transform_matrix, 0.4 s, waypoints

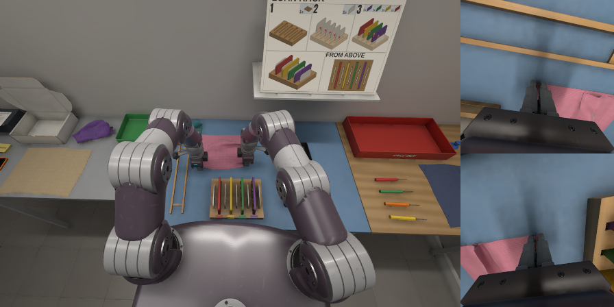R 514 -32 814, 0 0 -100, -100 -9 0, 7. L 476 189 813, 1 0 -100, 100 8 1, 8. Base. Head 5 57. Camera 12 6 1676, 54 4 -84, 8 -100 0
right matrix: 0.086 -0.996 0.005 0.514 -0.996 -0.086 0.001 -0.032 -0.001 -0.005 -1.000 0.814; gripper: 0.007
left matrix: -0.085 0.996 0.011 0.476 0.996 0.085 -0.004 0.189 -0.005 0.011 -1.000 0.813; gripper: 0.008
base: 0.000 0.000 0.000
head: 0.080 0.998

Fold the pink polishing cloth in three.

right matrix: 0.089 -0.996 0.004 0.514 -0.996 -0.089 0.000 -0.032 0.000 -0.004 -1.000 0.810; gripper: 0.010
left matrix: -0.084 0.996 0.008 0.476 0.996 0.084 -0.003 0.189 -0.003 0.008 -1.000 0.811; gripper: 0.009
head: 0.081 0.998
